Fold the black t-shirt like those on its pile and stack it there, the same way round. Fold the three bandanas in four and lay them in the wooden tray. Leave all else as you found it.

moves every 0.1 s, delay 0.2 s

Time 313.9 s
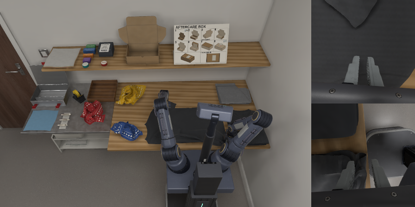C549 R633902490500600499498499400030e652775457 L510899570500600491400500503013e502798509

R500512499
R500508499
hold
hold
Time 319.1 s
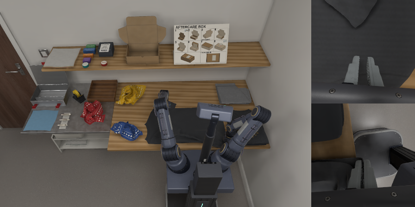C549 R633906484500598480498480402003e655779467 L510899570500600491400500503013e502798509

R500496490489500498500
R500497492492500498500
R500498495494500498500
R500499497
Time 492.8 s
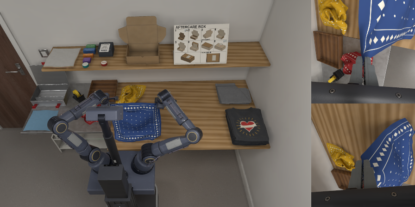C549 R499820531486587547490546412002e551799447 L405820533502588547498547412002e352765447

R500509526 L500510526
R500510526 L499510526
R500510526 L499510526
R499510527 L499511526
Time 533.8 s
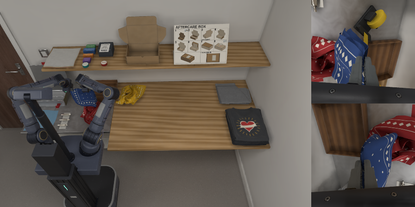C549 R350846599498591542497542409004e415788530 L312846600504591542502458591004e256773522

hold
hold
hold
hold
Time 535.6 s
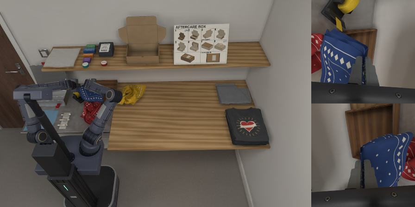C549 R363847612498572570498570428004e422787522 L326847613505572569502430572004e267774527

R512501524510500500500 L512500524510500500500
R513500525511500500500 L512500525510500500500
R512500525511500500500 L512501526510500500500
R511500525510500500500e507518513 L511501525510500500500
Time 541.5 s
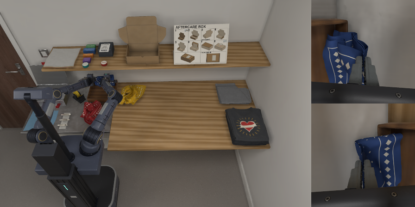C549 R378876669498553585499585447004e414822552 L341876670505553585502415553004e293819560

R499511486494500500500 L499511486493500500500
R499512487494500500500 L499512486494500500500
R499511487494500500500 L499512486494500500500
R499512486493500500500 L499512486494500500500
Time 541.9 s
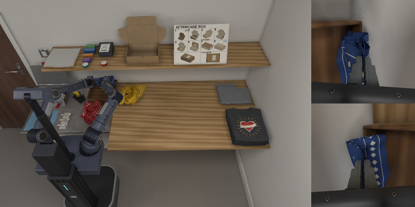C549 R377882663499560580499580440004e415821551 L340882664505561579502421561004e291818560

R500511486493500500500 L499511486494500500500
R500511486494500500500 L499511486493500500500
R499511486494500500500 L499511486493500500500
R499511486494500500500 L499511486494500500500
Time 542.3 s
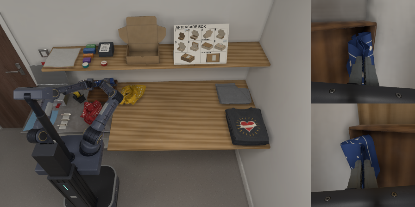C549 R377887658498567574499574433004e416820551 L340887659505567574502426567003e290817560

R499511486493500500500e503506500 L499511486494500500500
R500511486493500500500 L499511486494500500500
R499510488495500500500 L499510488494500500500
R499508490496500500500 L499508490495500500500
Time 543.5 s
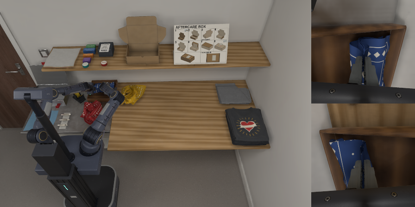C549 R377896648498578562498562422004e418822550 L340897649505579561502438579003e287818561

R499490507504501499500 L500490507504500500500
R500487509506500500500 L500486509505500499500
R500482512507500500500 L500483511507500499500
R500479514508500500500 L499480514509500500500
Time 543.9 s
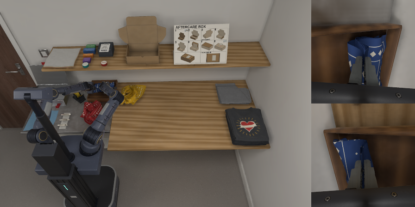C549 R377894650499577564498564423004e417821550 L340895651505577564502436577003e288818561

R499478515509500500500 L499479514509500500500e504498499
R499479514509500500500 L500478514509500500500e502500500
R499480513509500499500e498502502 L499478514509500500500
R500479514509500499500 L499479514510500499500
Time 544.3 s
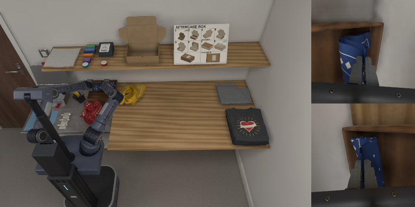C549 R377887656499569572498572431004e416819550 L340887657506569572502428569003e289816560

R500479513509500500500 L499478514510499499500
R499477513510500500500 L500477513510500500500
R499477513510500500500 L500477512510500500500
R499477513510500500500 L499478512510500500500
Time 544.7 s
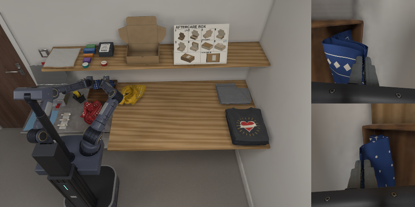C549 R377878662499559581499581441004e416819550 L340878663506559581501419559003e290815559

R499477513511500500500 L499478513511500500500
R499479513511500500500 L500479513510500500500
R500482512509500500500 L500482511509500500500
R500484510508500500500 L498484510508500500500
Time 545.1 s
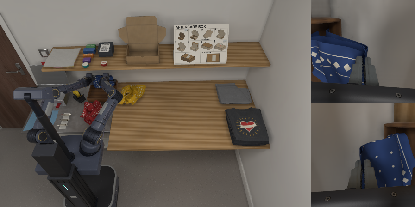C549 R377869668499547588499588453004e415818551 L340869669506546588501411546003e293813558

R499487507506500500500 L499488507506500499500
R499491504505500500500 L499491505505500499500
R499495502 L499496501503500500500
L499498499
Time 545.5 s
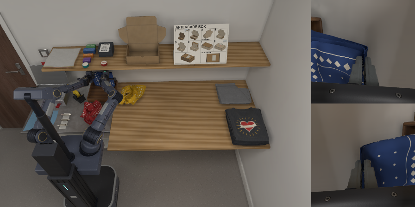C549 R378862673499537593499593463004e415821551 L341862674506537593501407537003e295814558

hold
hold
hold
hold
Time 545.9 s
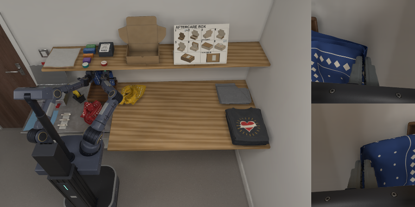C549 R378862674499535594499594465004e415821552 L341862675506534594501406534003e295814558

hold
hold
hold
hold
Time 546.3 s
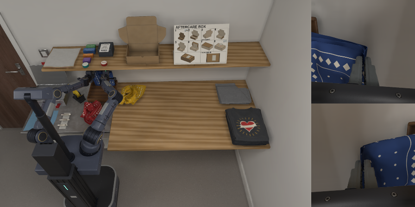C549 R378862674499535594499594465004e415821552 L341862675506534594501406534003e295814558

hold
hold
hold
hold
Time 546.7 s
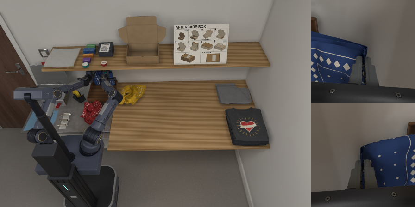C549 R378862674499535594499594465004e415821552 L341862674506534594501406534003e295814558

hold
hold
hold
R499510475499500500500 L499510475499499500500
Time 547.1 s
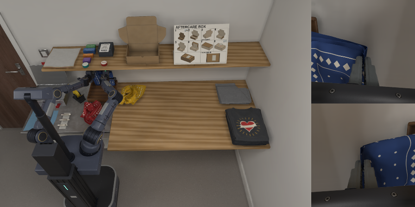C549 R378862674499535594499594465004e415821552 L341862674506534594501406534003e295814558

R499520451497500500500e530500483 L499520451497499500500e489472490
R500526441495500500500e531498480 L499525442494500500500
R500534453489500500500e516496488 L498534454488500500500
R499542468484500500500e501494497 L497542469484499500500
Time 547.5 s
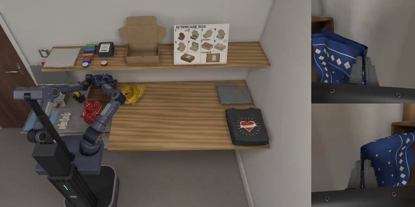C549 R377867661499537593499593463004e421821548 L341867662506537593501407537003e293808556

R499540483481500500500e489491504 L498540483481499500500
R499529493482500500500e485492507 L499530492482500500500
R499514497489500500500e488495506 L500515496489501500500
Re495499503
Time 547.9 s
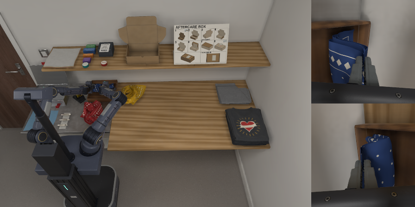C549 R377882650499555584499584445004e424818545 L340882651505555584501416555003e291806555

R500499498 L499499498
L499499499
hold
hold
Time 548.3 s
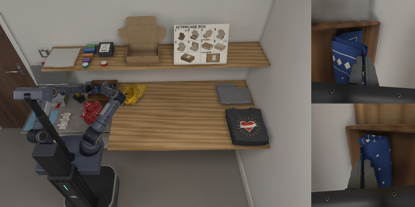C549 R377886649498562578499578438004e421817546 L340886650505563578501422563003e290808556

R499500498498501500500 L499501498499500500500
R499502497497501500500 L499503497497500500500
R500505496496500500500 L499505495496500500500
R500508494495500500500 L499508493494500500500
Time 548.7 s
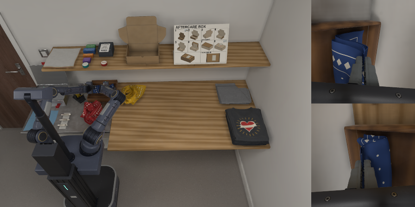C549 R377886649499564577498577436004e421817546 L340886650505563577502423563003e290808556

R500510492493500500500 L499511492493500500500
R499512491492500500500 L499512491492500500500
R499512491491500500500 L499511491492500500500
R499512490491500500500 L499511490492500500500
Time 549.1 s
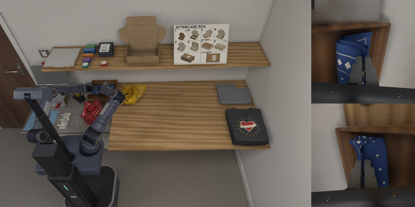C549 R377890647499570571498571430004e420816547 L340890648505570571502429570003e289809557

R500511489492500500500 L499512489492500500500
R500511489492500500500 L499512489491500500500
R499511489491500500500 L499511489491499500500
R499511489491500500500 L499510489492500500500
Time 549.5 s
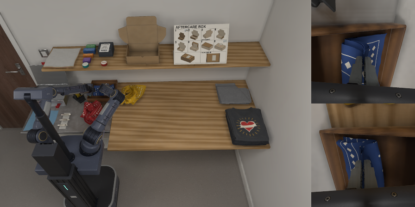C549 R377896643498578562498562422004e419817547 L340896644505578562502438578003e287812559

R499511488492500499500 L499511488492500500500
R499511488492500500500 L498511488492500500500
R499511489492500500500 L499511489492500500500
R500510489492500500500 L500510489493500500500
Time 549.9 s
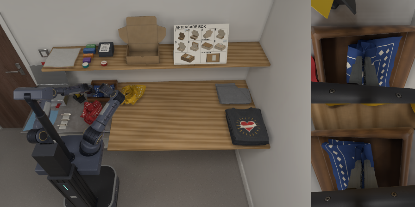C549 R377901638498585552498552415004e419819548 L340901639504585552502448585003e286815560

R499509490494500500500 L500509490494500500500
R499508491495500500500 L499508491494500500500
R499506493496500500500 L499506493496500500500
R500504495497500500500 L499504495497500500500
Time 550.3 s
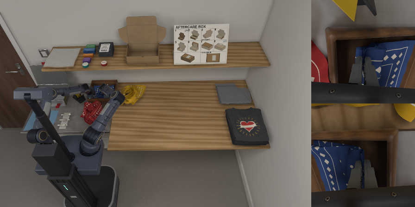C549 R377905634498590543498543410004e419821549 L340905635504590543502456590003e285818561

hold
hold
hold
hold
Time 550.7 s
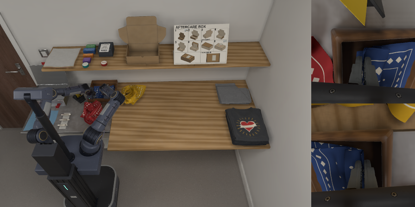C549 R377906633497591541498541409004e419822549 L339907634504592540502460592003e285820562

R500499498 L500497499501500500500
R500496498500500499500 L500494498
R500491497502500499500 L500490498502500499500
R500486498504500500500 L500486498504500499500
R500483498505501500500e505492494 L500483498505500500500
R500481499505500500500 L500480499506500500500
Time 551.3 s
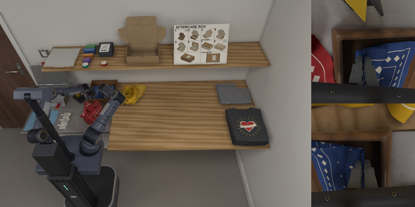C549 R377905633498591542498542409004e419820549 L340905634505591542502458591003e284818561

R499481502507500500500 L500480502508500500500
R499481505508500500500 L500480504509500500500
R499481507509500500500 L499481507509500500500
R500481509509500500500 L499481510509500500500
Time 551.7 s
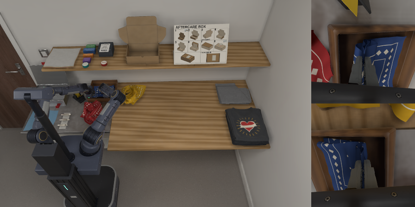C549 R377897633498587549498549413004e421816546 L340897634505586550502450586003e284811558

R499482511509500500500 L500483511509500500500
R499483512509500500500 L499483512509500500500
R499483512509500500500 L500483512509500500500
R500483512509500500500 L499483512509500500500
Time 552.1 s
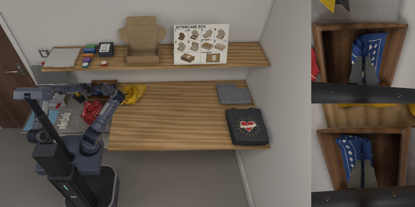C549 R377890637498580560498560420004e421811544 L340890638505579561502439579003e286806556

R500483513508500500500 L499484513508500500500
R499483514508500500500e499502502 L499484513508500500500
R499484514508500499500e499503502 L500484514508500499500e501502501
R500485514508500500500 L499484514508500500500
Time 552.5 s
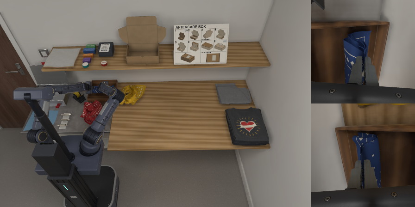C549 R377883643498572569498569428004e420809543 L340883644505571570502430571003e288803554

R499486515508500500500 L498487515508500500500
R499487516508500500500 L500487516508500500500
R500490516508500500500 L500490516507500500500
R500492516508500500500 L500492516507500500500
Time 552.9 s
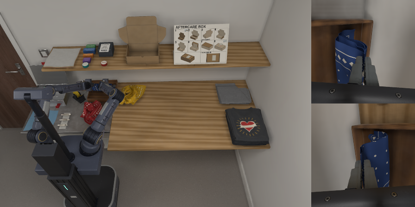C549 R377877649499564577498577436004e420810544 L340877650505563578501422563003e289803554

R499494517507500500500 L499494517507500500500
R499495518506500500500 L499495517506500499500
R499497518505500500500 L499496518506500499500
R500497518505500500500 L499497519505500500500
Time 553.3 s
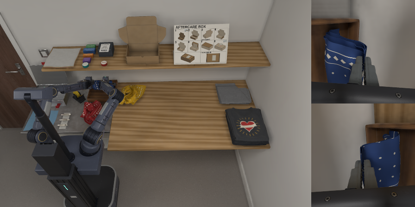C549 R378874657499556583498583444004e418813546 L341874658505555583501417555003e291806555

R500497516504500500500 L500498517504500500500
R500497514504500500500 L499498514504500500500
R499498510 L499498510504500500500
R499498506502500500500 L499498506
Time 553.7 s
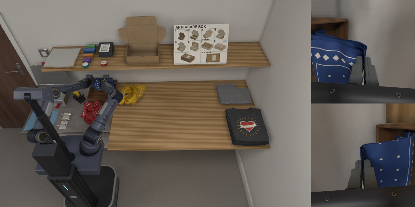C549 R378873665499550586499586450004e416817550 L341873666506550587501413550003e294812557

R499499503
hold
hold
L499499499
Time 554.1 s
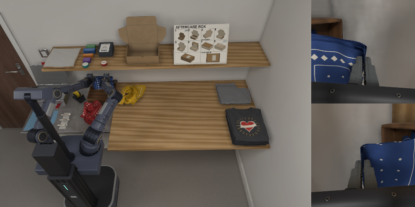C549 R378873668499548588499588452003e414819551 L341872669506547588501412547003e295815558

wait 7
R499497497501500499500 L499498497
R499495495 L499496495501500500500
R499493493502500500500e505501498 L499494493502500500500
R499491493502500500500e507502497 L499492492
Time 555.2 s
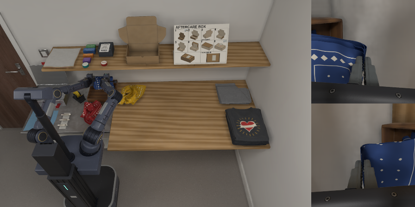C549 R378873668499548588499588452003e414819551 L341873669506547588501412547003e295815558

R499489493503500500500e506499497 L499490493502500500500
R498487494503500500500 L499488494502500500500
R499485497503500500500 L499485497503500500500
R499483500503500500500 L499483499503500500500
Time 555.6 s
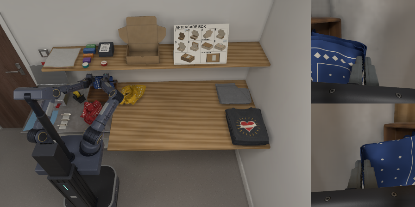C549 R378869666499545589499589455003e417818549 L341870667506545589501411545003e295810556

R499485502503500500500 L499486501503500500500
R499489503503500500500 L499489503
R499493507 L499494507
R499496510 L499497510501500500500
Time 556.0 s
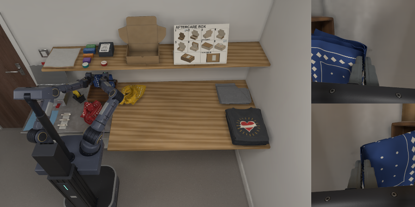C549 R378864666499542591499591458003e417816548 L341864666506542591501409542003e294807555

R499498511 L499498512
R500499510 L500498511
R499498508 L499498508
R499498506 L499499505
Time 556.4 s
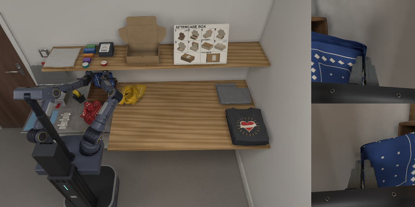C549 R378862670499540591499591460003e415816550 L341862671506541591501409541003e295811556

R499499503 L498499503
L499499500
hold
hold
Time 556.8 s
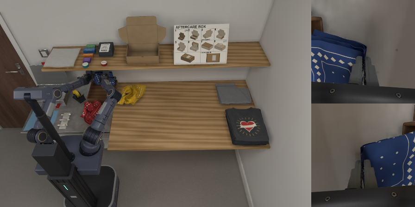C549 R378862673499540591499591460003e413817551 L341862674506541591501409541003e296814558

hold
hold
hold
hold
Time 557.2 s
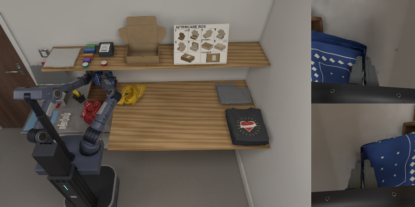C549 R378862673499540591499591460003e413817551 L341862674506541591501409541003e296814558

hold
hold
hold
hold
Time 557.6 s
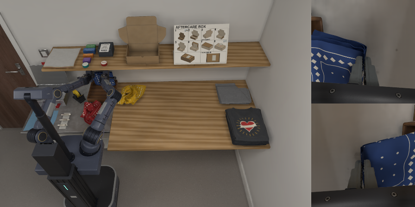C549 R378862673499540591499591460003e413817551 L341862674506541591501409541003e296814558

hold
hold
hold
hold
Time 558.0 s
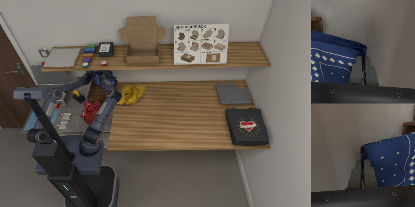C549 R378862673499540591499591460003e413817551 L341862674506541591501409541003e296814558

hold
hold
hold
hold
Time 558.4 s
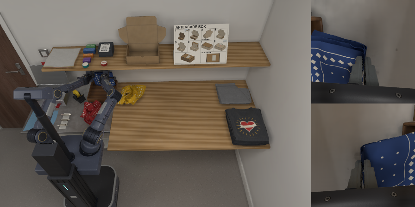C549 R378862673499540591499591460003e413817551 L341862674506541591501409541003e296814558

hold
R499497499 L499497499
R499495499 L499495499
R500493499501500500500 L499493499502500499500
